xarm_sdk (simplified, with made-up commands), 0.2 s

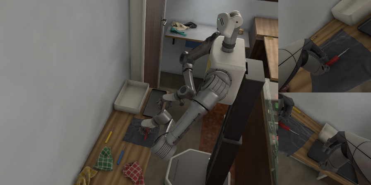R 368 -74 82, 17 0 -99, 99 0 17, 34, tips 15 26 134, 25 76 135, 7 76 135, -11 76 131. L 436 143 38, 0 0 -100, -100 0 0, 7, tips 17 -38 134, 25 -62 135, 7 -62 135, -11 -60 131. Base. Camera 178 1222 1371, 21 -72 -66, -96 -29 1
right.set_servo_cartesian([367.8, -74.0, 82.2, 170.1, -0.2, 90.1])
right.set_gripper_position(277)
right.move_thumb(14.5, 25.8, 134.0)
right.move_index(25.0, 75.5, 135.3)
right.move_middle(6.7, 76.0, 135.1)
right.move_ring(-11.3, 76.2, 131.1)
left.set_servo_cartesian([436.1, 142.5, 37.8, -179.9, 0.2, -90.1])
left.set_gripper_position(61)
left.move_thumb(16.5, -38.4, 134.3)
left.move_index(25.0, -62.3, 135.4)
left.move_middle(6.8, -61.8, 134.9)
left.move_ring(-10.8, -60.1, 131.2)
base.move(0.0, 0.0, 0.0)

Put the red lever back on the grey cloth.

right.set_servo_cartesian([367.7, -73.8, 82.3, 170.1, -0.2, 90.1])
right.set_gripper_position(278)
right.move_thumb(14.4, 25.9, 134.0)
right.move_index(25.0, 75.5, 135.1)
right.move_middle(6.7, 76.1, 135.2)
left.set_servo_cartesian([436.0, 142.4, 37.9, -179.9, 0.2, -90.1])
left.set_gripper_position(0)
left.move_thumb(17.5, -52.4, 129.7)
left.move_index(23.8, -55.2, 133.1)
left.move_middle(6.5, -59.9, 134.1)
left.move_ring(-11.5, -56.6, 130.1)
